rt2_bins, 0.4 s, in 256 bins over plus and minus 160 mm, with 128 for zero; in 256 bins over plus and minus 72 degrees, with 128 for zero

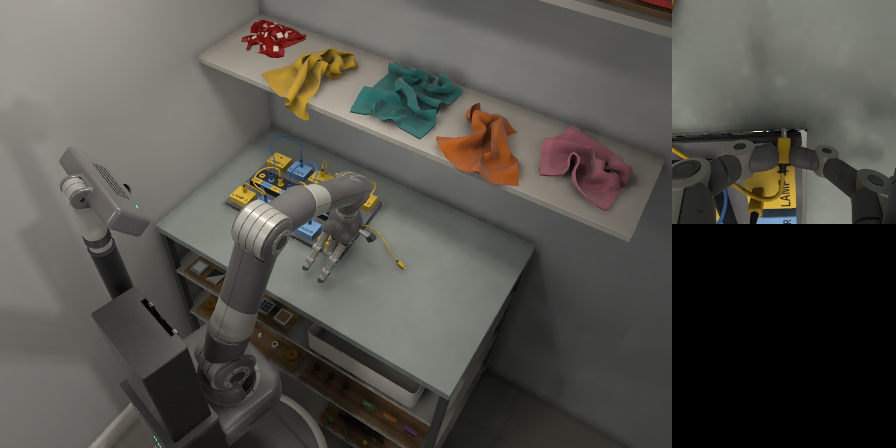R 548 108 30, -1 12 -99, -99 -13 0, 6, tips 0 -16 157, 30 125 157, 0 13 159, -30 122 159. Base. Camera -233 -691 1381, 46 48 -74, 73 -69 0

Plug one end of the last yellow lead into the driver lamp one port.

0 128 128 128 128 128 128 255 128 128 128 128 128 128 128 128 128 128 128 128 128 128 128
